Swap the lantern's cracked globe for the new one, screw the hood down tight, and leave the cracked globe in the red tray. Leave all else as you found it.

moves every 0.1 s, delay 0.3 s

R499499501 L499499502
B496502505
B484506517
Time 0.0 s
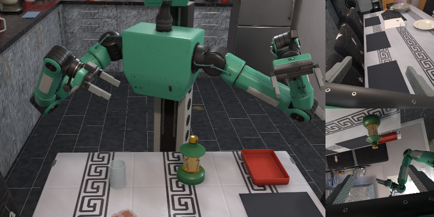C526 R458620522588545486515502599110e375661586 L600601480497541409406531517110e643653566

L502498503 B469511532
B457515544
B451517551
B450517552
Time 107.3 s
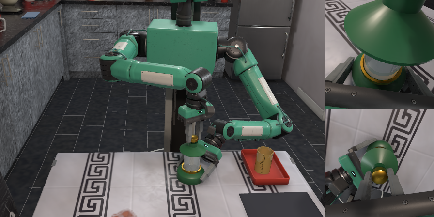C526 R527657505500600500415500447031e453612562 L526694504440550438428500570101e632688590

R499499502500552500500e502505500
R499499502500552500500
R499499502500553500500
R499499502499553500500
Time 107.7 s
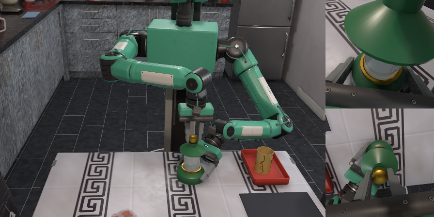C526 R527657505500600500400500500031e453612562 L526694504440550438428500570101e632688590

R499499502499552500500
R499499501500552500500
R499499501500552500500
R499499502499552500500
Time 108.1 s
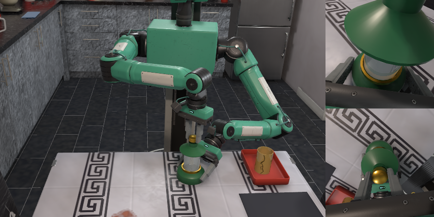C526 R527657505500600500429500571031e454613562 L526694504440550438428500570101e632688590

R499499502499552500500
R499499502499552500500
R499499501499552500500
R499499501499552500500e503505499
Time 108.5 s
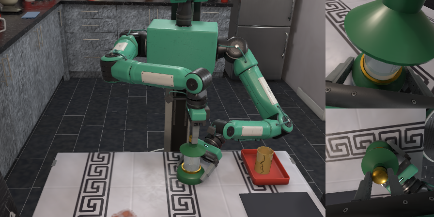C526 R527657505500600500499500600031e454613562 L526694504440550438428500570101e632688590

R499499501499552500500
R499499502499552500500
R499499502499552500500
R499499501499552500500
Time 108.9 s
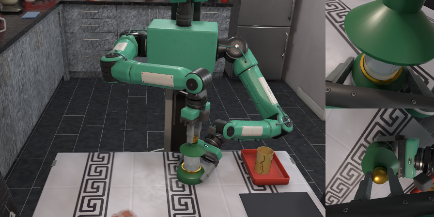C526 R527658505500600500570500572031e454614562 L526694504440550438428500570101e632688591

R499499501499552500500
R499499502500552500500
R499499502500552500500
R500499502500551500500
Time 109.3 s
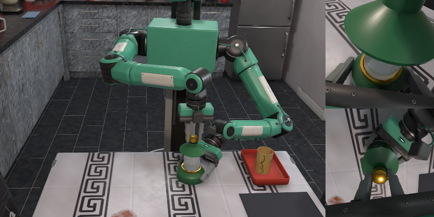C526 R527658505500600500600500502031e454615562 L525694504440550438428500570101e632687591

R500499502500551500500
R499499502500552500500
R499499502500552500500
R499499502500552500500
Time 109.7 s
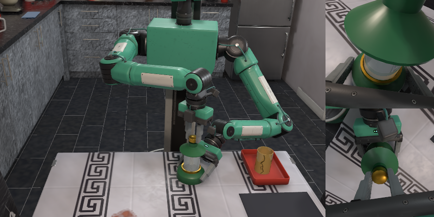C526 R527658505500600500573500431030e454615562 L525694504440550438428500570101e632687591

R499499502500544500500
R499499502500524500500
hold
hold
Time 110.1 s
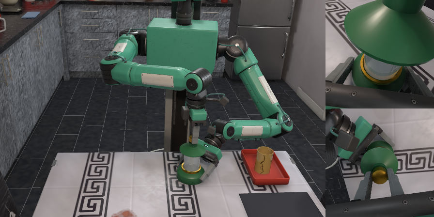C526 R527658505500600500504500400030e454615562 L525694504440550438428500570101e632687591

R499499502500500500511
hold
hold
R499499501
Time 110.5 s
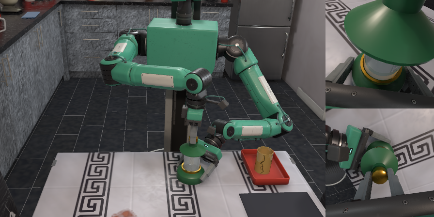C526 R527658505500600500482500402030e454616562 L525694504440550438428500570101e632687591

R499499500500498500500
R499499501500482500500
R499499501500461500500
R499499501500449500500
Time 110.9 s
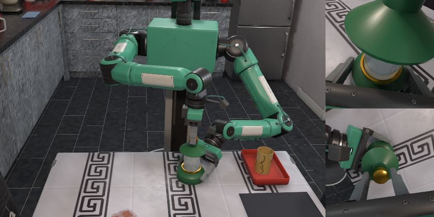C526 R527658505500600500482500402041e454616562 L526694504440550438428500570101e632687591

R499499501500446500500
R499499501500446500500
R499499501500446500500
R500499501500446500500e504503499
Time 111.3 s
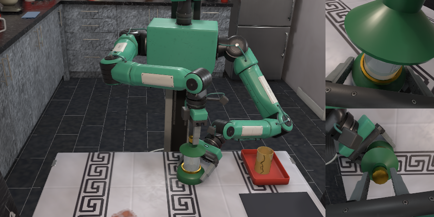C526 R527658505500600500531500405041e454615562 L526694504440550438428500570101e632687591

R500499501500446500500
R499499501500446500500
R498499501500446500500
R499499502500446500500
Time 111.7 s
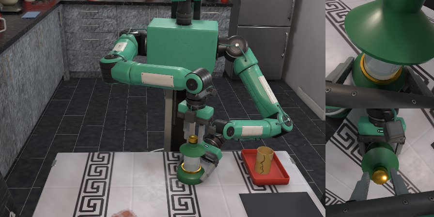C526 R527658505500600500590500456041e454615562 L526694504440550438428500570101e632687591

R500499502500446500500
R499499501500446500500
R499499501500447500500
R499498501500447500500
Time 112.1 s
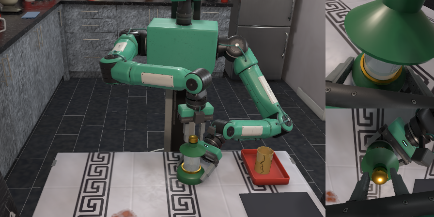C526 R527658505500600500594500535041e454614562 L526694504440550438428500570101e632687591

R499498501500446501500
R499499501500446501500
R499500501501446500500
R499499501501446500500
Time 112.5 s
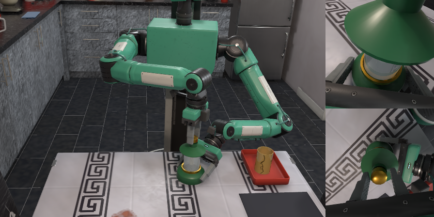C526 R527658505500600500540500592041e453614562 L526694504440550438428500570101e632687591

R499499501500447500500
R500499502500447500500
R499499501501446500500
R499499501501446500500
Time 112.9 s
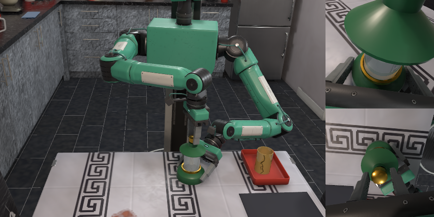C526 R527658505500600500461500592041e454613562 L526694504440550438428500570101e632687591

R499499501500446500500
R499499501500446500500
R499499501500448500500e502503500
R500499501500465500500
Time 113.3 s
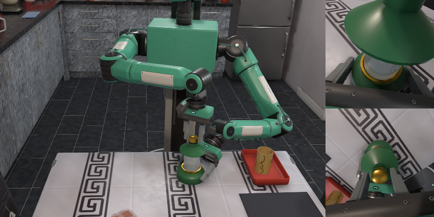C526 R527658505500600500406500535041e454612562 L526694504440550438428500570101e632687591

R500499501500485500500
hold
hold
R499499501500501500460
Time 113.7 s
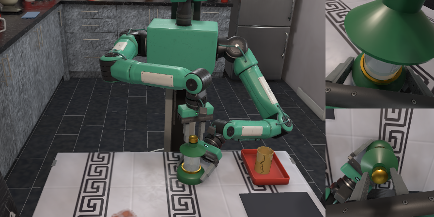C526 R527658505500600500406500467041e453613562 L526694504440550438428500570101e632688591

R499499501500500500460
R499499502500500500467
R499499502
R499499502500502500500
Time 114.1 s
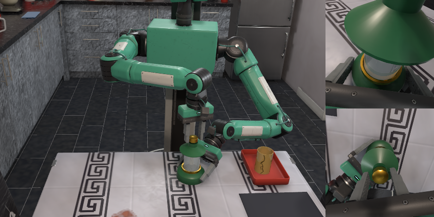C526 R527658505500600500407500464033e454613562 L526694504440550438428500570101e632688591

R499499502500518500500
R499499502499539500500
R499499502499550500500
R499499501500553500500
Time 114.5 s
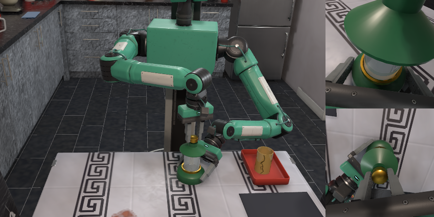C526 R527658505500600500406500465031e454613562 L526694504440550438428500570101e632688591

R499499501500554500500
R499499502500554500500
R499499502499553500500
R499499502500553500500
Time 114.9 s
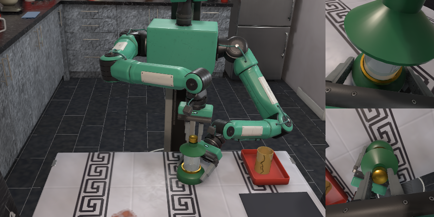C526 R527658505500600500405500530031e453613562 L526694504440550438428500570101e632688590

R499499502500553500500e504505499
R499499502500553500500
R499499502499553500500
R499499502499553500500
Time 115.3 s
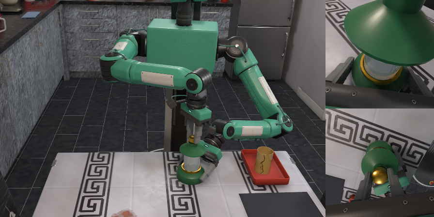C526 R527658505500600500456500590031e453613562 L526694504440550438428500570101e632688591

R499499501499553500500
R499499501499553500500
R499499501499554500500
R499499502499552500500
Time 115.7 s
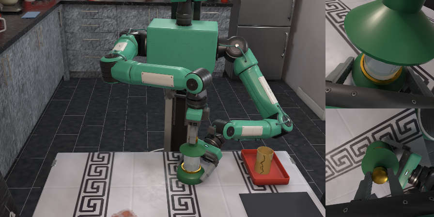C526 R527658505500600500533500594031e454614562 L526693504440550438428501570101e632687591

R499499502499541500500
R499499501499528500500
R499499501500520500500
R499499502500518500500
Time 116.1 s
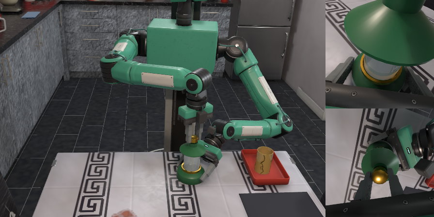C526 R527658505500600500590500543031e454614562 L526693504440550438428500570101e632687591

R500499502499518500500
R500499501500519500500
R499499501500519500500
R499499501500518500500
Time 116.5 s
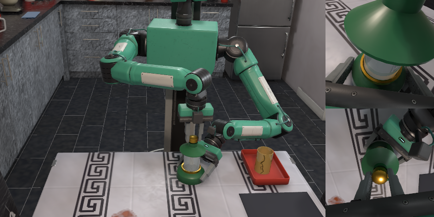C526 R527658505500600500600500508030e454614562 L525694504440550438428500570101e632687591

R499499501500518500500
R499499501499518500500
R499499501499515500500
R499499501500510500500
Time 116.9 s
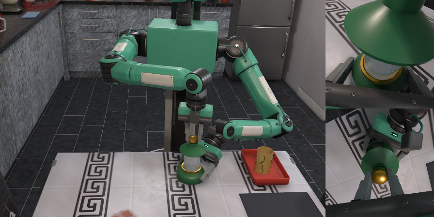C526 R527658505500600500598500481030e454614562 L525694504440550438428500570101e632687590

R499499501500508500500 L500499500
R499499501500508500500
R499499501500507500500
R499499501500507500500
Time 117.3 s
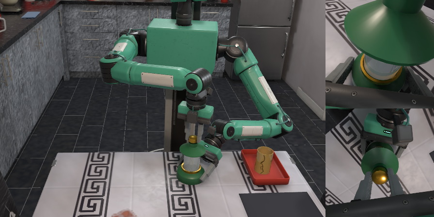C526 R527658505500600500593500462030e454614562 L525694504440550438428500570101e632687591

R499499501500499500500 L499499501500500500500
hold
hold
hold
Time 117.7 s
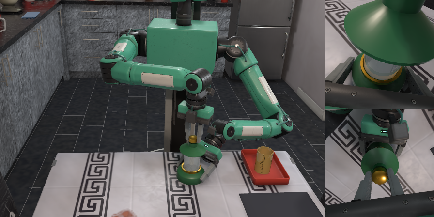C526 R527658505500600500589500454030e454614562 L525694504439550438429500570101e632687590

hold
R499499501500499500540 L499499501500501500510
hold
hold
L500499501500500500500
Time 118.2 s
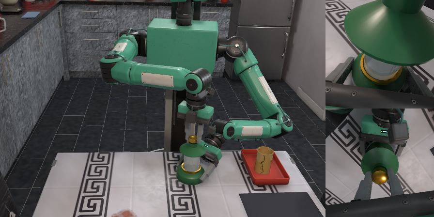C526 R527658505500600500590500456030e454614562 L525694504440550438428500570101e632687590

R499496502 L501498502
R499487502 L505494508
R499477502499500500500 L511489514
R497468507497499499500 L518483521
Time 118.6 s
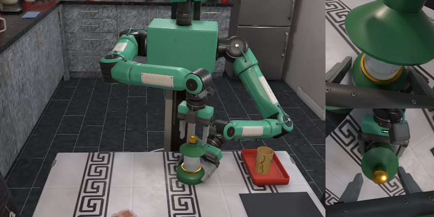C526 R527658505500600500590500456070e454614562 L526694504439550438429500570110e632687590

R494466513494497498500 L523478527
R490472518489495496500 L525474530502500498500
R489481521486494495500 L525473530504500496500
R488487524484493495500 L524471528507500493500
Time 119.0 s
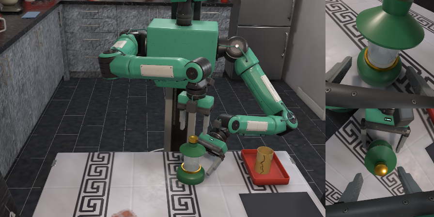C526 R527647507501600497590498457070e452610562 L532688510439550438429500570110e638685594

R488489526484493495500 L524470527510500490500
R488489526484493495500 L523471526512500489500e517466485
R488488525485492495500 L521473524511500490500
R489488525485492495500 L516478519508500492500
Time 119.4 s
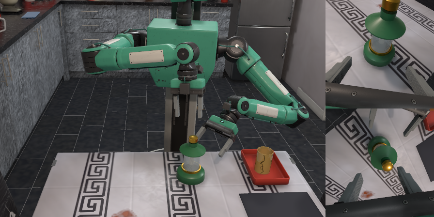C526 R522640516508596475593484468070e437607565 L543676522444559442428500570110e650677597

R489490524486494495500 L510485513506500495500
R491492519489495496500
R494494513493497498500 L501498502
R497496507497498499500
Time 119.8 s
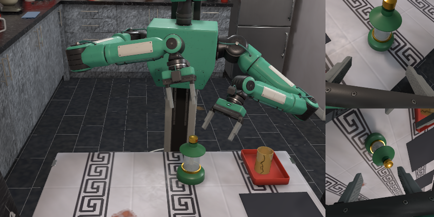C526 R518635527518587454595472484070e421607571 L552666531452573451428500570110e656664592

hold
R500499501500500500500
hold
hold
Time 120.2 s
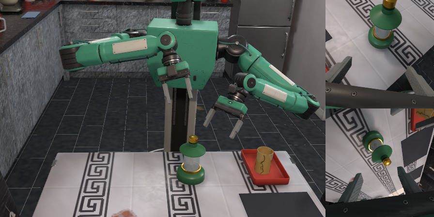C526 R516633531523582447594468491070e414608574 L553665531453574452428500570110e656663591

hold
hold
hold
hold
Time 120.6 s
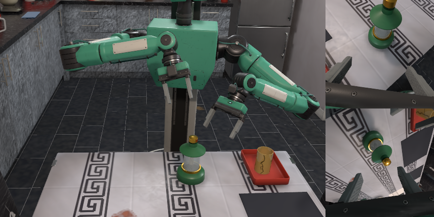C526 R516633531523582447594468491070e414608574 L553665531453574452428500570110e656663591

hold
hold
hold
hold
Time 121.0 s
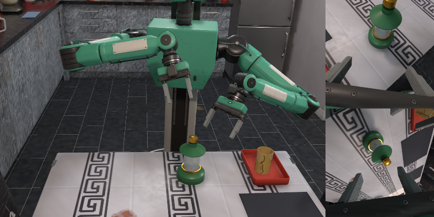C526 R516633531523582447594468491070e414608574 L553665531453574452428500570110e656663591

hold
hold
hold
hold
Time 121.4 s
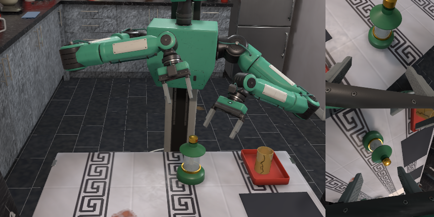C526 R516633531523582447594468491070e414608574 L553665531453574452428500570110e656663591

done
